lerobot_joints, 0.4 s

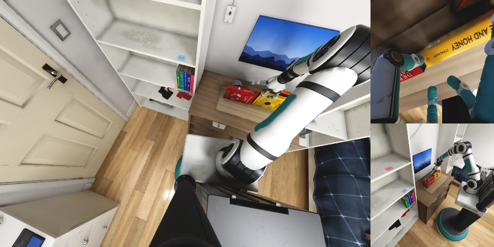R joints 29 38 98 8 37 146, 586 -272 193, 15 1 -99, -99 3 -15, 54, tips 0 -35 147, 112 -36 129, 21 29 146, -20 28 147, -113 -37 129. Torso joints 745. Base. Camera -2 194 905, 36 6 -93, 16 -99 0
{"j1.pos": 29.4, "j2.pos": 38.2, "j3.pos": 97.7, "j4.pos": 7.9, "j5.pos": 36.9, "j6.pos": 146.4, "grip.pos": 34, "thumb_x.pos": 0.0, "thumb_y.pos": -34.7, "thumb_z.pos": 146.6, "index_x.pos": 112.3, "index_y.pos": -36.3, "index_z.pos": 129.5, "middle_x.pos": 20.7, "middle_y.pos": 28.5, "middle_z.pos": 146.4, "ring_x.pos": -20.3, "ring_y.pos": 28.2, "ring_z.pos": 146.7, "little_x.pos": -112.7, "little_y.pos": -36.8, "little_z.pos": 128.9, "t1.pos": 744.8, "forward.pos": 0.0, "left.pos": 0.0, "turn_left.pos": 0.0}

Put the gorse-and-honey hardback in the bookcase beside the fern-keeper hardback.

{"j1.pos": 33.7, "j2.pos": 47.2, "j3.pos": 79.5, "j4.pos": 4.7, "j5.pos": 54.2, "j6.pos": 152.4, "grip.pos": 34, "thumb_x.pos": 0.0, "thumb_y.pos": -34.7, "thumb_z.pos": 146.6, "index_x.pos": 112.3, "index_y.pos": -36.1, "index_z.pos": 129.4, "middle_x.pos": 20.9, "middle_y.pos": 28.8, "middle_z.pos": 146.4, "ring_x.pos": -20.4, "ring_y.pos": 28.2, "ring_z.pos": 146.6, "little_x.pos": -112.8, "little_y.pos": -36.8, "little_z.pos": 128.9, "t1.pos": 744.8, "forward.pos": 0.0, "left.pos": -0.1, "turn_left.pos": 0.0}
